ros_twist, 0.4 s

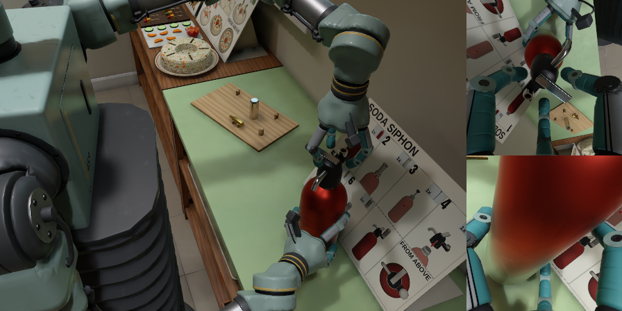R 548 2 100, 70 67 -24, 69 -72 0, 110, tips 0 -77 146, 48 30 148, -47 29 148. L 539 28 304, 0 0 -100, -95 -30 0, 53, tips 0 34 147, 30 -17 146, -30 -18 146. Base. Camera 243 -505 850, 13 71 -69, 98 -18 0

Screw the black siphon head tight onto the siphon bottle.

right_twist: {linear: {x: 0.000, y: 0.000, z: 0.000}, angular: {x: 0.00, y: 0.00, z: 0.00}}
right_gripper: {position: 0.095}
right_thumb: {thumb_x: 0.000, thumb_y: 0.000, thumb_z: 0.000}
right_index: {index_x: 0.000, index_y: 0.000, index_z: 0.000}
right_middle: {middle_x: 0.000, middle_y: 0.000, middle_z: 0.000}
left_twist: {linear: {x: -0.001, y: 0.000, z: 0.033}, angular: {x: 0.00, y: 0.00, z: 1.98}}
left_gripper: {position: 0.064}
left_thumb: {thumb_x: 0.000, thumb_y: 0.007, thumb_z: 0.000}
left_index: {index_x: 0.004, index_y: -0.003, index_z: 0.000}
left_middle: {middle_x: -0.003, middle_y: -0.002, middle_z: 0.000}
cmd_vel: {linear: {x: 0.000, y: 0.000}, angular: {z: 0.000}}
